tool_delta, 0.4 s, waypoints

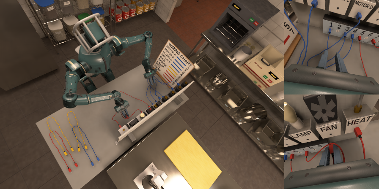R 80 1099 290, 46 68 -57, -78 0 -63, 13. L 322 1139 641, 46 68 -57, -78 0 -63, 24. Base. Camera 1267, 17 90 40, 98 -19 0

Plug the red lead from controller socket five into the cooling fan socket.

R506501501500500500487 L500500500 B500500500
